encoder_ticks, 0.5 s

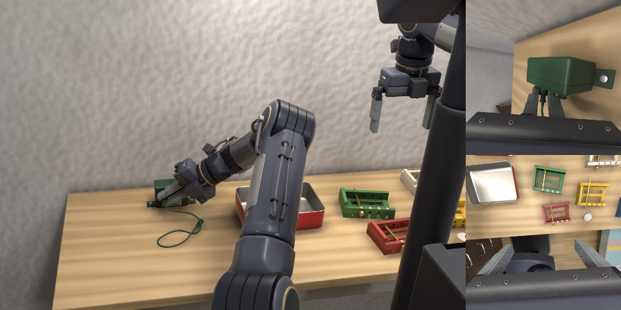R joints -11 9 12 82 -21 96 22, 404 -189 322, 0 0 -100, 0 -100 0, 110. L joints -32 69 -45 73 -41 52 31, 627 292 42, 22 77 -60, 0 -62 -79, 15. Torso joints 424. Base. Camera -542 376 798, 86 -19 -47, -20 -98 3
1924,2156,2188,2983,1814,3145,2302,110,1688,2836,1532,2876,1587,2639,2399,15,424,0,0,2048

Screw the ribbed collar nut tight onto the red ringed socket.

1925,2155,2188,2984,1815,3144,2302,110,1671,2881,1512,2862,1568,2668,2423,30,424,0,0,2048
